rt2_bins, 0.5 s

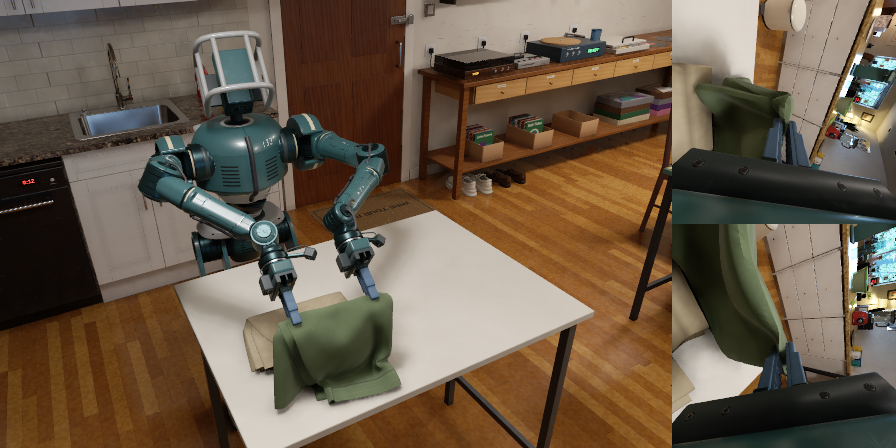R 738 -105 998, 82 -1 -57, 57 0 82, 8. L 737 83 999, 82 -1 -57, 57 -2 82, 7. Base. Camera 1616 -401 1722, -80 36 -47, 43 90 -3

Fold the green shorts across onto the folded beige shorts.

0 102 128 119 128 128 128 241 102 129 120 128 128 128 243 128 128 128
